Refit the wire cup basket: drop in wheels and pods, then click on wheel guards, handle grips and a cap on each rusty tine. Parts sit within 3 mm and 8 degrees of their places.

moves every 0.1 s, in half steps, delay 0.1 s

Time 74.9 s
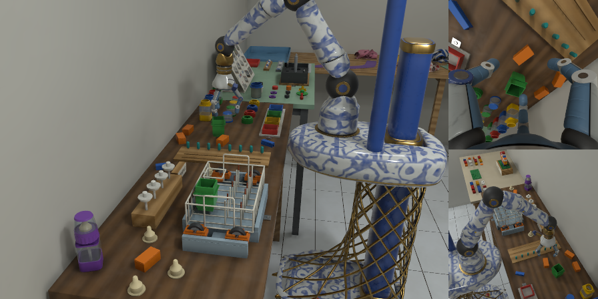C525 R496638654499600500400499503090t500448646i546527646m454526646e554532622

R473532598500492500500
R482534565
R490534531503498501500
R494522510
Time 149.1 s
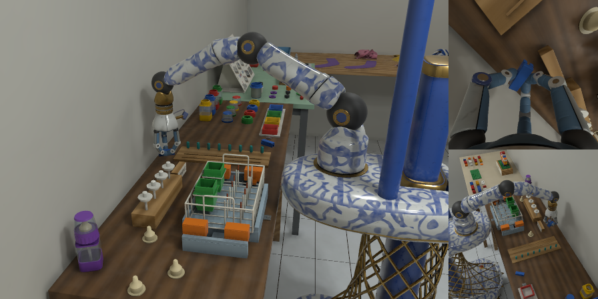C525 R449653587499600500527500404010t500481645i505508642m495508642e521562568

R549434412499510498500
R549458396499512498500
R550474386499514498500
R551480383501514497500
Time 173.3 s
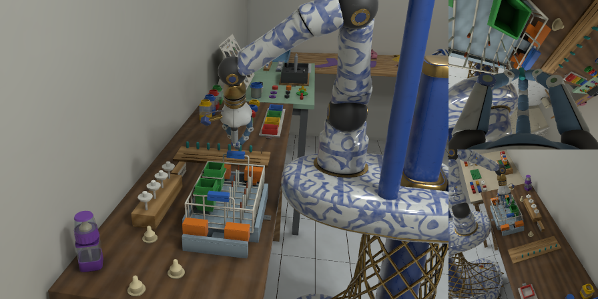C525 R510625535508592537517462591006t500484647i509506647m494503647e573526495

R502552515
R502528508
R502510503
hold
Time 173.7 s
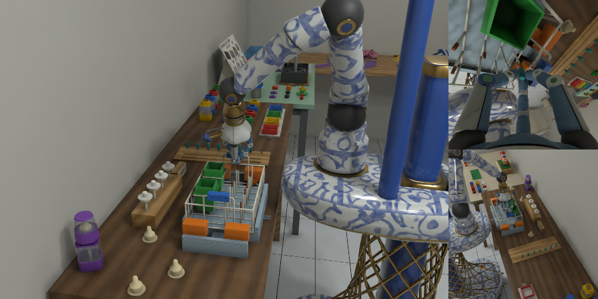C525 R510637538508593537517463591006t500484647i509506647m494503647e566530492

hold
hold
R500504504505502497500
R502512508508502493500
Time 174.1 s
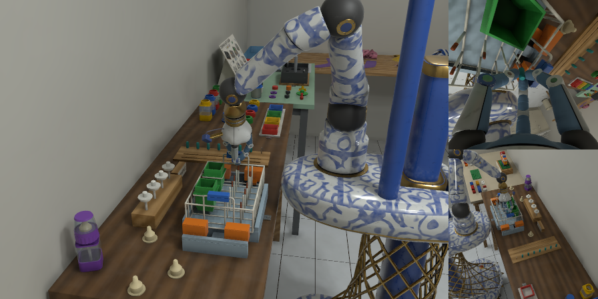C525 R510638538508593537517463591006t500484647i509506647m494503647e566529492

R501514506506502494500
R502512503503500498500
R502508503506500499500t500506497i496496497m504497497
R502504503506500499500
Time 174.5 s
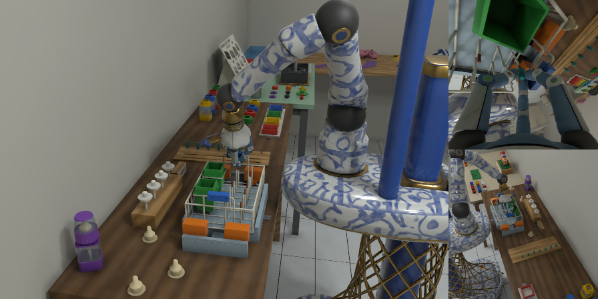C525 R511640539511590542517457589006t500484647i510505646m494503647e562534487

R499506503506500499500
R500508504506500499500
hold
Ri495498498m504498498
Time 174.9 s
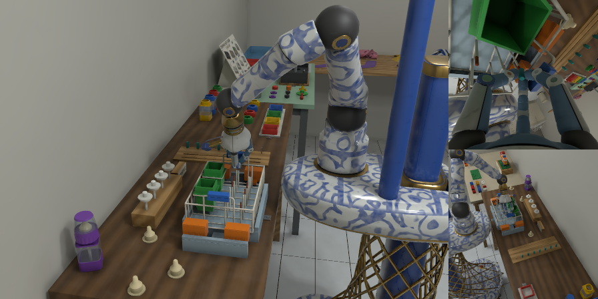C525 R511641539512588546516453587006t500484646i510505646m494503646e562536485

hold
hold
R501500502t500503499i497499499m502498499
R500500500t500499500i500499500m500499500
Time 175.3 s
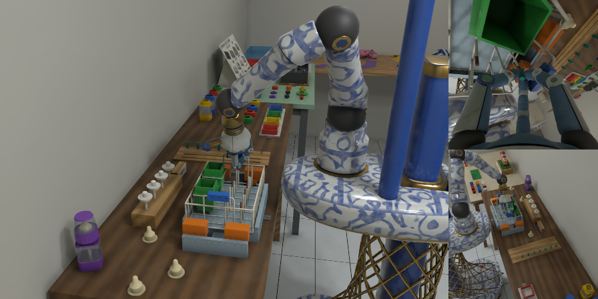C525 R511641539512588546516453587007t500484646i510505646m494503646e562536485

Ri501500500m499500500
Rt500498500i502501500m498501500
Rt500498500
Rt500497500i503502500m498502500
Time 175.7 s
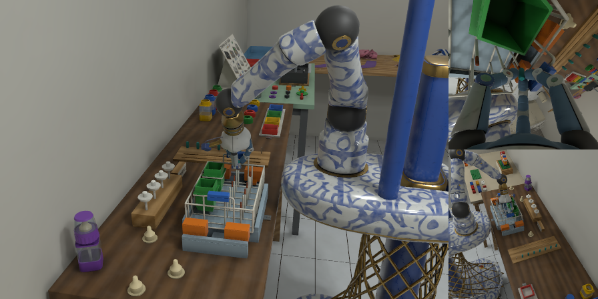C525 R511641539512588545516453587010t500482647i510505646m492504647e562536485

Rt500497500i507505501m493505500
Rt500499500i508506501m492505500
Rt500501500i508507501
Rt500502500i508507501
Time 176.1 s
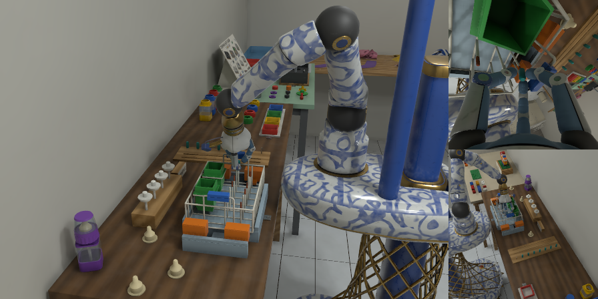C525 R511641539512588545516453587019t500479647i514506645m486508646e562536485

R500492500i507507502
R498482497i506508503
R499484498
hold
